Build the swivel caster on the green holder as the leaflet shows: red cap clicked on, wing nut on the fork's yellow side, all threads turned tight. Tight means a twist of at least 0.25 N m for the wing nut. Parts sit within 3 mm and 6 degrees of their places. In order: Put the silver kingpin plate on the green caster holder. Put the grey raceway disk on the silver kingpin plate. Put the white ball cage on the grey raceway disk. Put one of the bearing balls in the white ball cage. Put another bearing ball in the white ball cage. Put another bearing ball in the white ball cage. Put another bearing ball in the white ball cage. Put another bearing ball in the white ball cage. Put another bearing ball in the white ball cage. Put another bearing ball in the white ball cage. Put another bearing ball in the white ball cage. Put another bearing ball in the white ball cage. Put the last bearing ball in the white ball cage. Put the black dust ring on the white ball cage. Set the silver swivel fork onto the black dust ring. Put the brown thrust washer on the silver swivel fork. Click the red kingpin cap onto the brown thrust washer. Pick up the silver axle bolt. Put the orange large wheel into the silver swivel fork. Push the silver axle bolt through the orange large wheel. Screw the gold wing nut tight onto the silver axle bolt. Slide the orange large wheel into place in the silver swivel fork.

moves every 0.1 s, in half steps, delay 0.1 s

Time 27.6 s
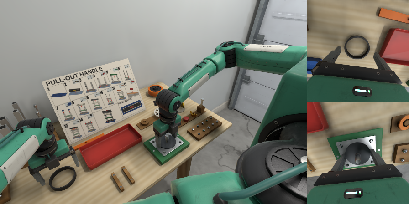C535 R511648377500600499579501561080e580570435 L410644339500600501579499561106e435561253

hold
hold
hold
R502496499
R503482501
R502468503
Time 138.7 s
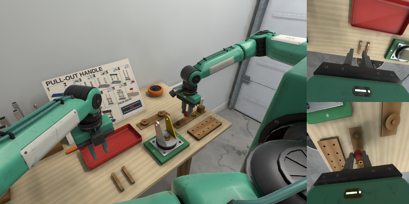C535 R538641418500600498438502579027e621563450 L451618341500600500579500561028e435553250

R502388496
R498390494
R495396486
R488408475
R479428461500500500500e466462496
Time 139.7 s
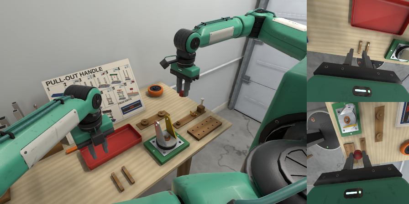C535 R524602397501600498439502579027e602541446 L451618341500600500579500561028e435553250

R445512412
R452528426
R462546441
R475566459
R485582474e468544485 Le499500503
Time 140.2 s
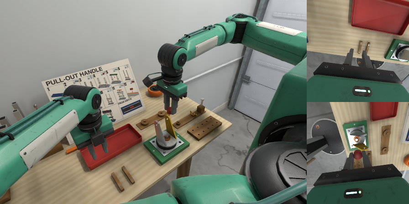C535 R512612379501600498439503579027e582547439 L451618341500600500579500561028e435553250

R493594486e482550491 Le499502503
R498598494e487556492
R501576502e494544494
R503552501
R503524501
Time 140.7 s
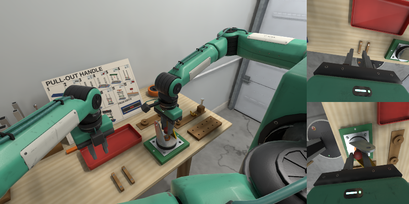C535 R511632377501600497439503579027e579557437 L451618341500600500579500561028e435554250

hold
hold
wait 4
R503502501
R503508501
R503510501
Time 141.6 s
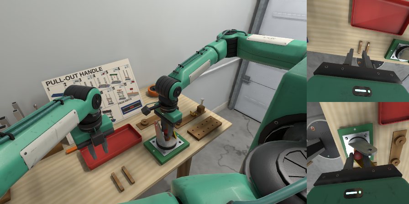C535 R511634377501600497439503579027e579559437 L451618341500600500579500561028e435554250

R502510499
R502510499
R502510499
R503508501
R503510501
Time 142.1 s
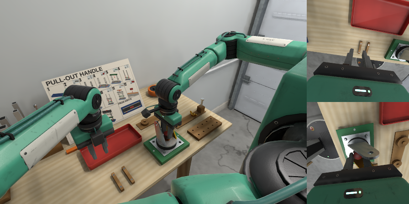C535 R511638377501600497439503579027e578561436 L451618341500600500579500561028e435554250

R503510501
R503510501
hold
R503498501
hold
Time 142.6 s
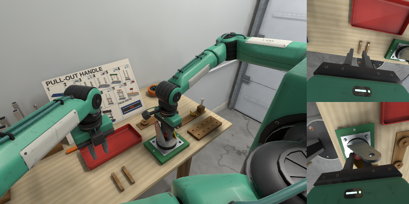C535 R511639377501600497439503579027e579562436 L451618341500600500579500561028e435554250

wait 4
R502502499
R502506499
R503510501
R503514501
hold
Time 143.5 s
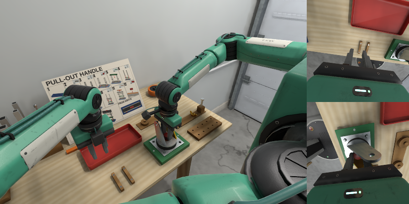C535 R511640377501600497439503579027e578562436 L451618341500600500579500561028e435554250

hold
R503508501
R503502501
R503498501
R503494501
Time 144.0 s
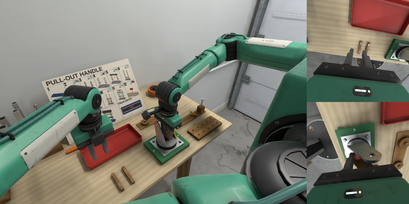C535 R511640377501600497439503579027e579562436 L451618341500600500579500561028e435554250

hold
hold
hold
hold
hold
R503498501
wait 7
R503498501500500500511
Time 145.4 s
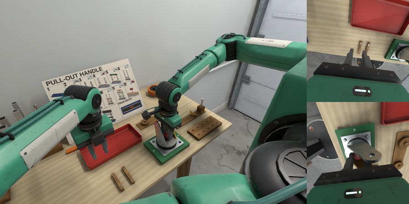C535 R511640377501600497439503579027e579562436 L451618341500600500579500561028e435554250

hold
hold
hold
R502494499
R502474499
R503448498
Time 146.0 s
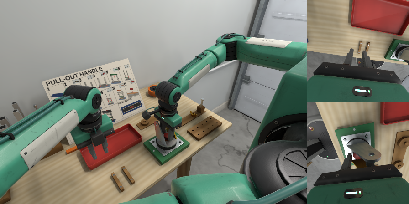C535 R511639377501600497439503579038e579562436 L451618341500600500579500561028e435554250

R503420498
R503404498
R506408501500502500500e504448507
R506424506501504502503e508454504 L507498503
R510450518501508502500 L519496514
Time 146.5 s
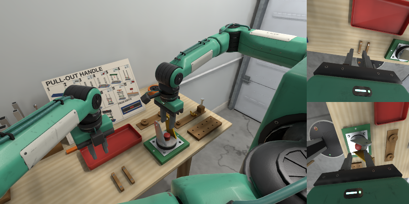C535 R511620377501600497439503579038e580551438 L451618341500600500579500561028e435553250

R517474532501512502507 L533494528
R529492553501522504500 L554490548
R537500572502530506508 L571488563
R541504586503536508500 L580486569
R543506589503536508508e585500529 L583488569e500500607
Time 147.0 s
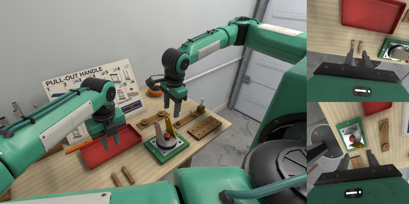C535 R516613388497600499452500588056e591548443 L461617350500600500579500561028e433554262

R543506589503536508500 L583490569e503496604
R543504589503538508507 L580490569
R545502591504538509500 L582492570
R546504592504538509506 L583496572500498500500
R545504591503538508500 L582496570
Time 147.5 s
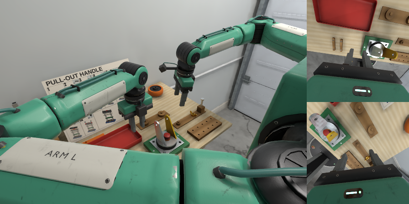C535 R528615414490599504489495599077e619549450 L484614371500600500579500561028e436554296

R545504591503538508507e577504506 L582496570e535498605
R543504589503538508500e572502502 L580498569
R545504588503538508506e567504498 L580498569
R545504588503538508500e563508496 L580500569
R545504591504538509507e559508494 L580500572
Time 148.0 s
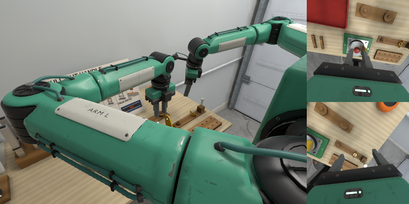C535 R538617436486599510521493598090e635549450 L503614389500600500578500562028e445553318

R543502592506538508500e556504493 L580498572
R545504591504538507507e546504493 L582498570
R543504589503538508500e539504493 L580504569
R542502587503538508506 L578508568
R543502589504538509500 L578514568
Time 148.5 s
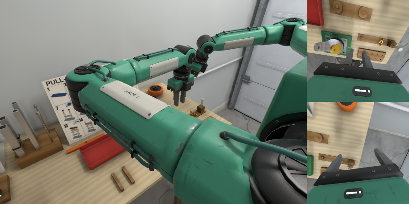C535 R550619461485597518553493584104e649551449 L525615408500600500578501562028e462555341

R544504586506536508500 L577518567
R545504588504538507500 L577524567
R542502587503538508500 L577526567e594514557
R542502587503538508500 L573526564
R544502586504538507500 L566526559503498501500
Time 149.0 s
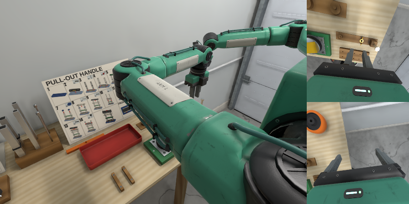C535 R562621485486596526580496560110e657553447 L545621427500600499578501562028e485559358

R544502583504536507500e500504500 L551522543
R541500578504534507500e500498500 L532512526
R530500559504526507500 L513504513
R519498538503518505500
R510498518
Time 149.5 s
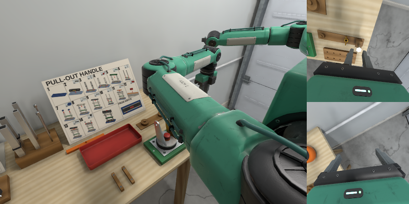C535 R572622507489594533595500533110e659554446 L557626438499600500578501563028e501562365

hold
hold
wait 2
R498496497
R497494495
hold
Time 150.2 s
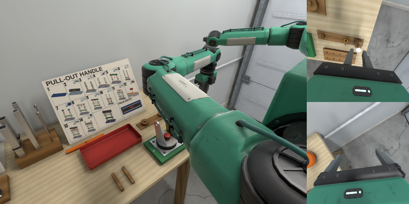C535 R573622509490594534596500529110e659554446 L557625438499600500578500563028e501562365

hold
R499498496
hold
L501500497500502500500
L501504497500506500500
L503508498500510500500
L503510498500512500500
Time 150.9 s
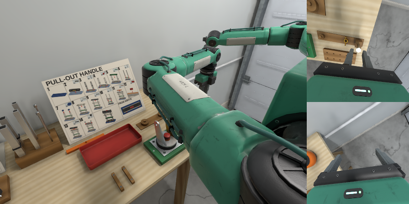C535 R573622509490594534596500529110e659554446 L557626438499600500579500561028e501563365

L503514498500512500500
L501522497
L501524497
L499514498e508504502
hold
